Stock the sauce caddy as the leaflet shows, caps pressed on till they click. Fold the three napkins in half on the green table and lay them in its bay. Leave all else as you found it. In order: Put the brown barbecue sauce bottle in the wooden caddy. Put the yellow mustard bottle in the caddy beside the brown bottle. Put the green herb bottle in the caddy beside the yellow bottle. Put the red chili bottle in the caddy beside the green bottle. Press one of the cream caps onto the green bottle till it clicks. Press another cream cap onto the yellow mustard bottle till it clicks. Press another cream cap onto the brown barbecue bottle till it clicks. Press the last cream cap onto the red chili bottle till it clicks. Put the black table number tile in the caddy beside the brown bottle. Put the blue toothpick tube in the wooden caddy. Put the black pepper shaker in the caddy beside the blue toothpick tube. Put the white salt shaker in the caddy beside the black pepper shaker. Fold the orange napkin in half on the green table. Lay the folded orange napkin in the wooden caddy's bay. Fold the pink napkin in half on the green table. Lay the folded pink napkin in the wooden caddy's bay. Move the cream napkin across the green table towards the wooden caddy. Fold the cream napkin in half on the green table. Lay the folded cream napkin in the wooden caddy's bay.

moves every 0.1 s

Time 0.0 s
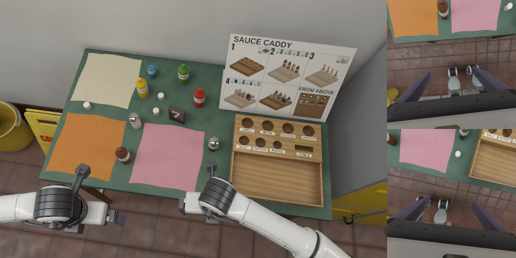C567 R511713275500600500600500493128e575657237 L434707270500600500600500494128e361650259

hold
B504500505
B513500516
B524501531
R499501503 L499501502 B535502546
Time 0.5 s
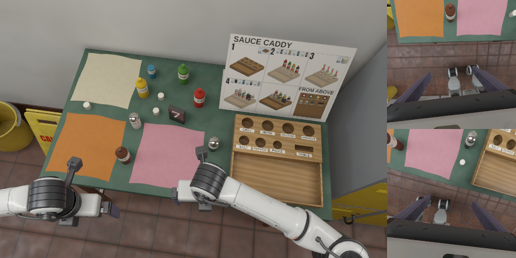C567 R505713286500600500600500500128e572657248 L429707275500600500600500501128e357650260

B545502557
B551502564
B553503568
R499500500 L499500500 B552504568
B548503563
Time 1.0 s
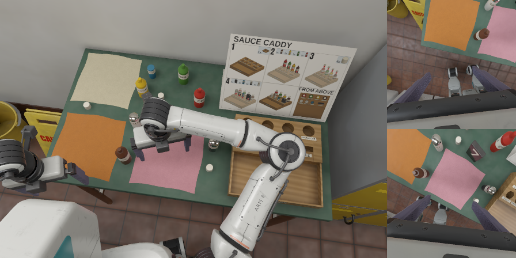C567 R474713323500600500597500525128e550657302 L403707293500600500597500526128e339650260

B542502555
B533502543
L501500499 B522501529
R501499498 B510500514
R503499498 L502499499
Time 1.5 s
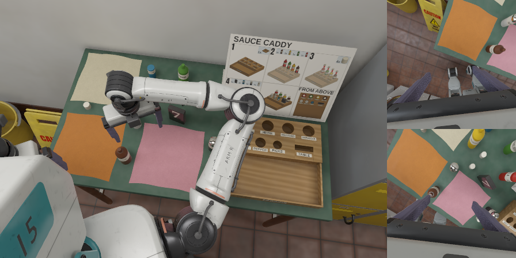C567 R457713337501600500593500537128e531657331 L390707300501600499593500537128e328650258

hold
R500500500
hold
hold
hold
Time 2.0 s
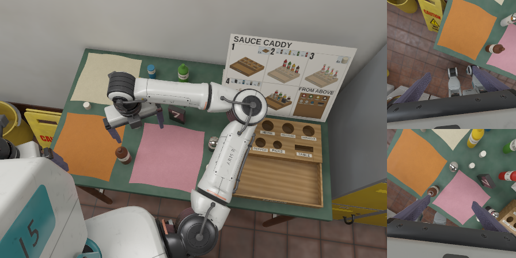C567 R458713337500600500593500537128e531657330 L390707299500600500593500537128e328650258

R495502498501499501492
R489506496503497501476
R483509493504496502500
R477512490505495503460
R472515488506493503460
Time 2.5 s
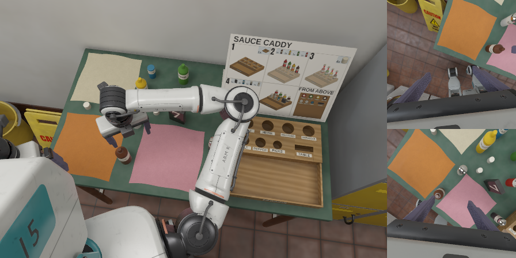C567 R449718333496600507590500543089e527658332 L390707299500600500593500537128e328650258

R469519488507492503469
R473525490506494503500
R481529492504495503500e486507505
R489531495e492511504
R496532498501499501500e497516504
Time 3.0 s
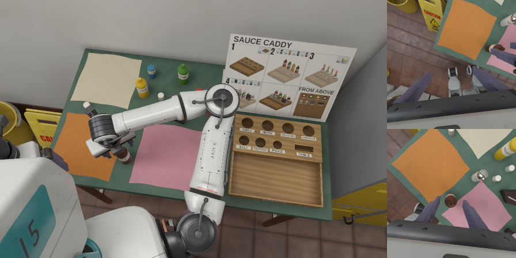C567 R438733329492599514586500552069e517662336 L390707299500600500593500537128e328650258

R499530500e499515503
R500526500
R500518500
R500512499
R500506500
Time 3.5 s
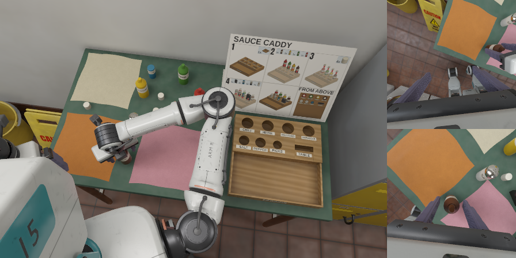C567 R438744329491599515586500552069e516668337 L390707299500600500593500537128e328650258

hold
hold
hold
R500500500500500500497
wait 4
R500500500500500500497
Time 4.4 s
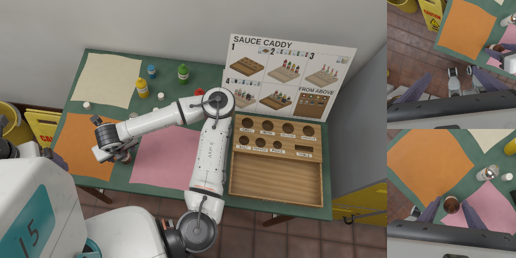C567 R437744329491599515586500552066e516668337 L390707299500600500593500537128e328650258

hold
R500500500500500500497
hold
R500500500500500500497
hold
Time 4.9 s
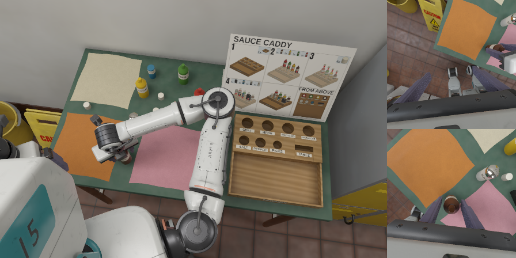C567 R437744329491599515586500552057e516668337 L390707299500600500593500537128e328650258

R500500500500500500497
hold
R500500500500500500497
hold
R500500500500500500497
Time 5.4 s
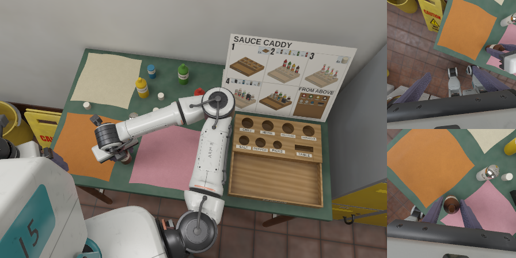C567 R437744329491599515586500552051e516668337 L390707299500600500593500537128e328650258

hold
R500500500500500500497
hold
R500500500500500500497
hold
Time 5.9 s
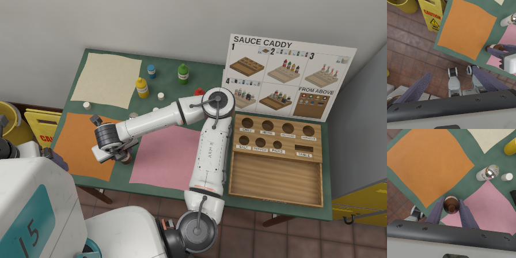C567 R437744329491599515586500552042e516668337 L390707299500600500593500537128e328650258

R500500500500500500497
hold
R500500500500500500497
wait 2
R500494500
R500486500
R500478500
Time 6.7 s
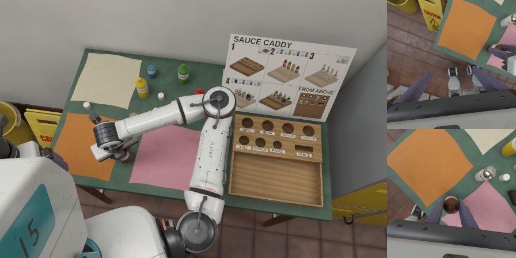C567 R438740329491599515586500552041e516667337 L390707299500600500593500537128e328650258

R500471500
R502464500
R504459501500501500500
R514461503500503500500
R525466505500505500500e526485489
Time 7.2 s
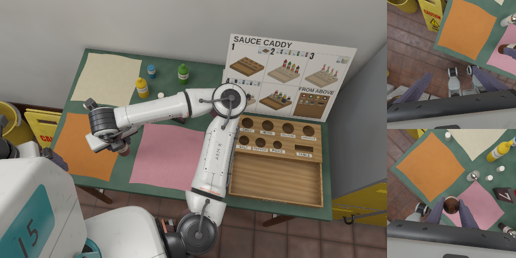C567 R442720330491598515587500549041e520658334 L390707299500600500593500537128e328650258

R536477507500507500500e536492486
R544489509500508500500e543502483
R548496511500509500500e546509480
R549499511500509500500e544510476
R549500511500509499500
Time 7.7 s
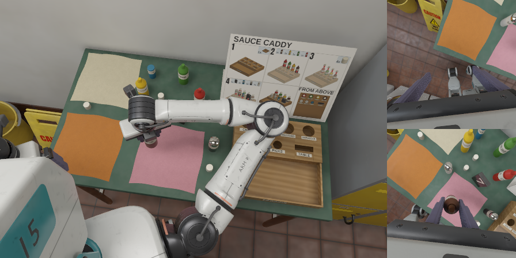C567 R467715335493598516594501535041e544659323 L390707299500600500593500537128e328650258

R549499511500509499500
R549499511500509499500
R549500510500509499500
R549500510500509499500
R549500510500510499500
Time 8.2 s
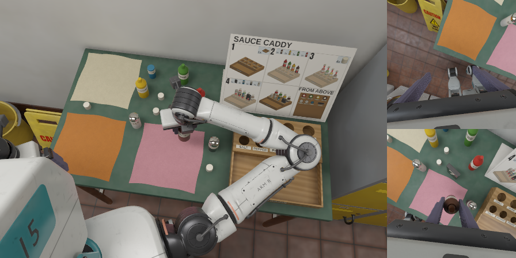C567 R495715341496598517598501517041e564668306 L390707299500600500593500537128e328650258

R550500509500510499500
R550500509500509500500
R549500508500509500500
R549501508500509499500
R549501507500509499500
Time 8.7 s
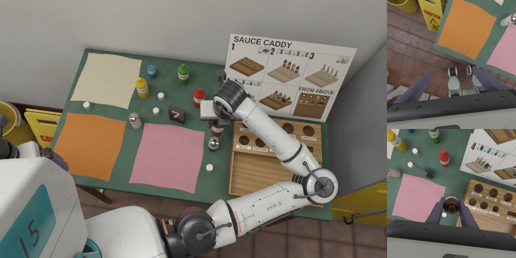C567 R523716346499599517600501500041e574676288 L390707299500600500593500537128e328650258

R550500507500509499500e507513475
R550501506500508499500
R549501506500508499500
R549501505500509499500
R550502504501509499500
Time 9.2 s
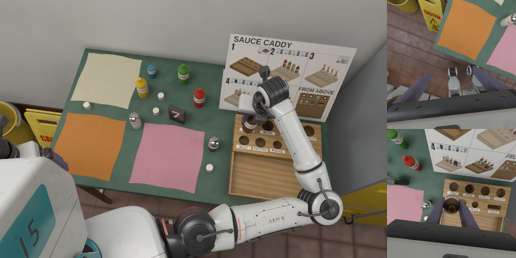C567 R551717349502599517599501483041e577681276 L390707299500600500593500537128e328650258

R550502504501508499500e501506490
R550502505500508499500e501502493
R549502505500509499500e501497494
R549501504500509499500e501496495
R550501504501508499500e500498500
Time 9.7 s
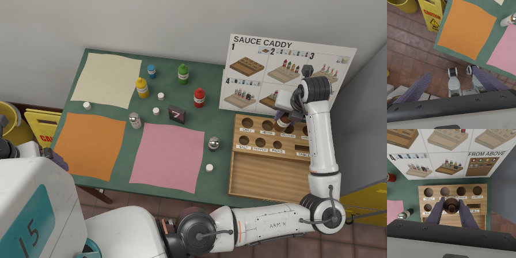C567 R579718351505599516595501468041e578681271 L390707299500600500593500537128e328650258

R550502505501508499500
R549502505500508499500
R548502505500508499500
R544506505501508499500
R536513504501506499500
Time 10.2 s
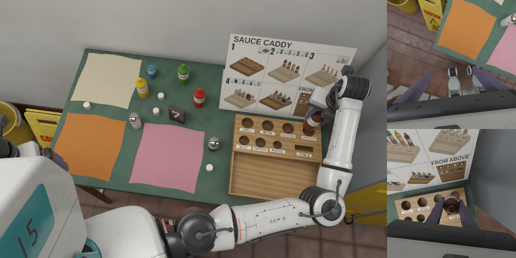C567 R605721353507599515589501454041e577678275 L390707299500600500593500537128e328649258

R522519503500504499500
R508521503e500503500
R501518503e500505497
R500512501
R499505501
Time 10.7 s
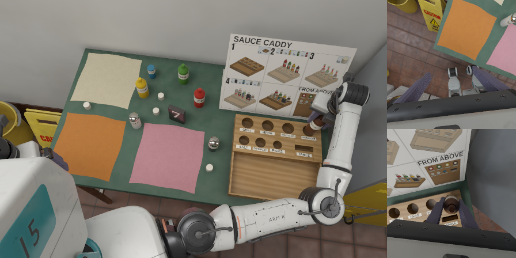C567 R609731354508599515588500452041e577679276 L390707299500600500593500537128e328650258

hold
hold
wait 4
R500499499
hold
hold
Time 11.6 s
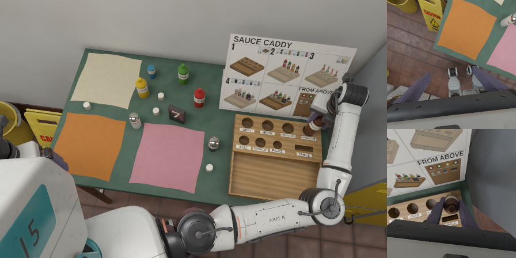C567 R609731354508599515588500452041e577679275 L390707299500600500593500537128e328650258

hold
R499502500
R497504499
hold
hold
hold
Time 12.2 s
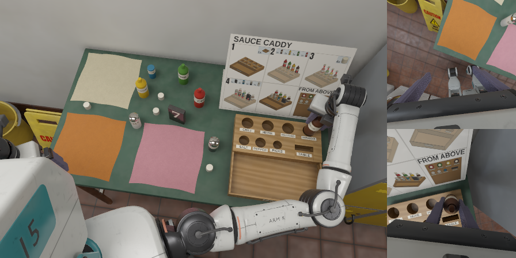C567 R608732354508599515588500452041e577679274 L390707299500600500593500537128e328650258

R499501500
R499502500
R500503500
R500504500
R500505500
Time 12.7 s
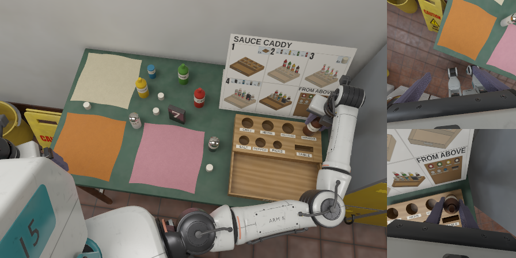C567 R608734354508599515588500452041e577680274 L390707299500600500593500537128e328650258

R500505500
R500505500
R500505499
R500505500
R499505500
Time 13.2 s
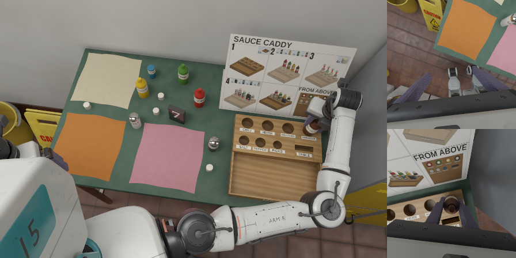C567 R608737354508599515588500452041e577680273 L390707299500600500593500537128e328650258

R499504500
R500505500
R500505500
R500505500
R500504500
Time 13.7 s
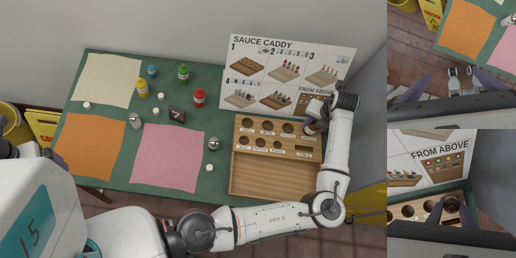C567 R608740354508599515588500452041e577680273 L390707299500600500593500537128e328650258

R500503499
R500503499
R500503500
R500503500
R500505500
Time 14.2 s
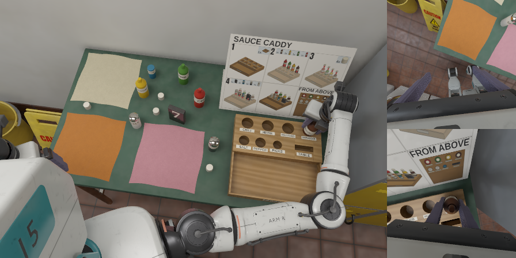C567 R608741354508599515588500452041e578680273 L390707299500600500593500537128e328650258

R500500500
hold
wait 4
R501501500500500500523
hold
R500501499
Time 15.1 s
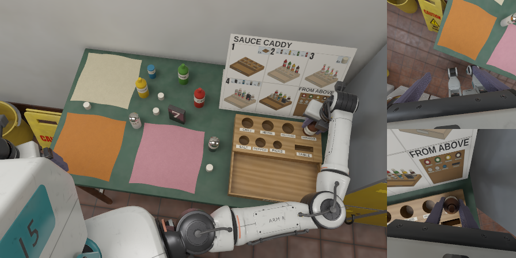C567 R608741354508599515588500452041e578680273 L390707299500600500593500537128e328650258

hold
R500500500
hold
hold
hold
R500494500
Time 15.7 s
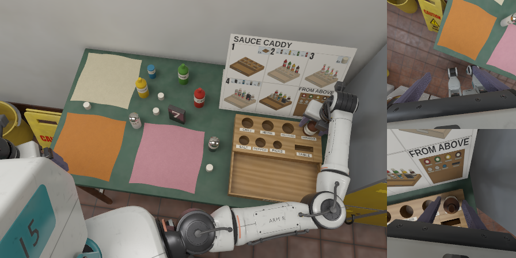C567 R608741353508599515588500452064e578680273 L390707299500600500593500537128e328650258

R500486500
R500478500
R500472500
R498467501
R494464501
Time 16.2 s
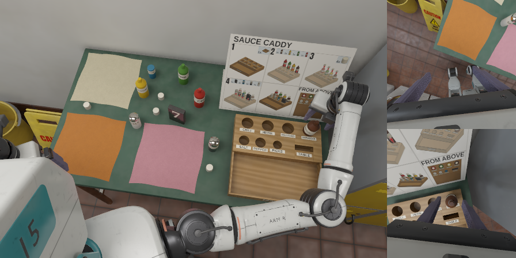C567 R607726354508599515588500452064e577678274 L390707299500600500593500537128e328650258

R481468502500498500500
R467476503500496500500e499502502
R456487504500495500500e500504500
R450496506500494500500
R448500505499493500500
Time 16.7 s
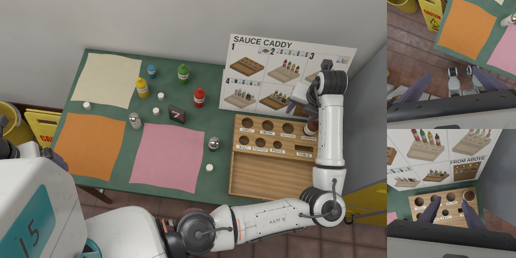C567 R586717356508598516592499460064e577678275 L390707299500600500593500537128e328650258

R447500505499493501500
R447500505500494501500
R446500505500494501500
R446500506500493501500
R447500507500493501500
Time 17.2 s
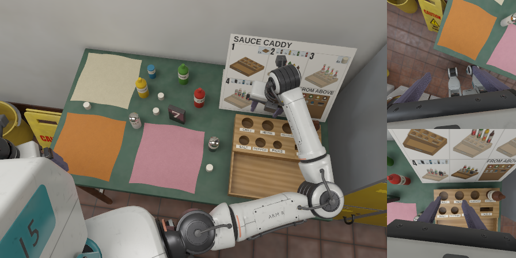C567 R556716359506598517596499471064e576677280 L390707299500600500593500537128e328650258

R447501508500493501500
R448501509500493501500
R448500510500493501500
R449500512500493501500
R449501514500493501500
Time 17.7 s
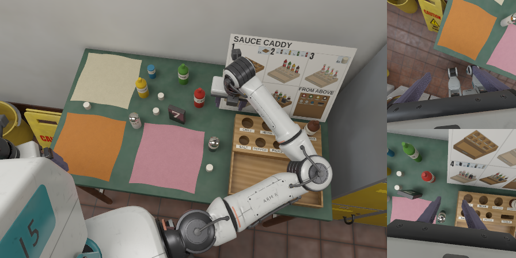C567 R527717364503598518599500484064e571674295 L390707299500600500593500537128e328650258

R449501515500493501500e480492533
R450501517500492501500e478489533
R451500518500492501500e475492534
R452501519500492500500e472492533
R452502521500492500500e469493532
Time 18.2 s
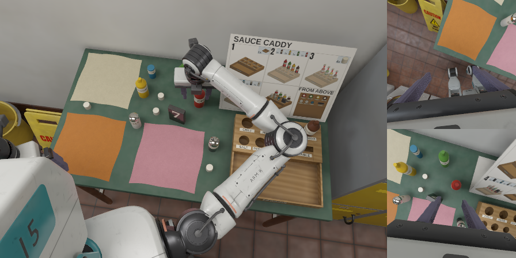C567 R499717374501599517600499499064e557669314 L390707299500600500593500537128e328650258

R452500523501492501500
R453501523501492501500
R454502523501492500500
R453502524501492500500
R453502524500492500500
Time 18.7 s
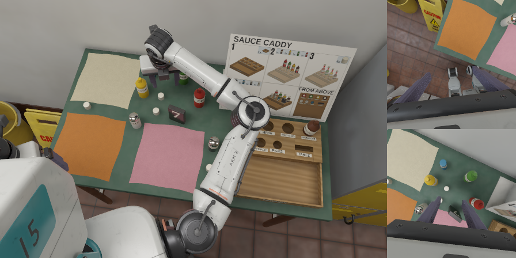C567 R473718387498599517599500515064e536666330 L390707299500600500593500537128e328650258

R454502524501492500500
R455504524501493501500
R458509522501493501500
R468519517501494500500
R480529511501497500500
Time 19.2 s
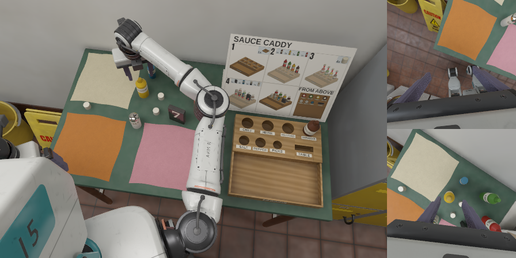C567 R451725398496599516596500527064e511667337 L390707299500600500593500537128e328650258

R491534506
R499534503
R500530501501499500500
R500526500
R501520500
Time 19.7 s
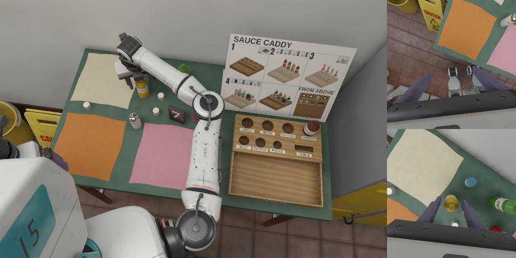C567 R449741399496598517596499528064e509675338 L390707299500600500593500537128e328650258

R501513500
R500506500
hold
R500500500
hold
R500500500500500501497
hold
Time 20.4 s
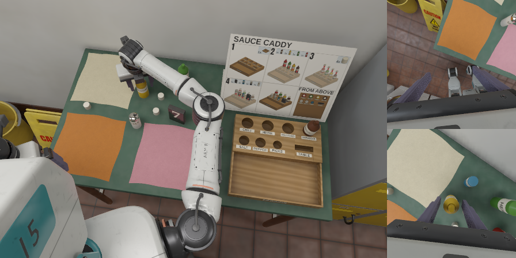C567 R449744399495598517596500528064e510677338 L390707299500600500593500537128e328650258

R500500500500500500500
hold
hold
R500500500500500500497
hold
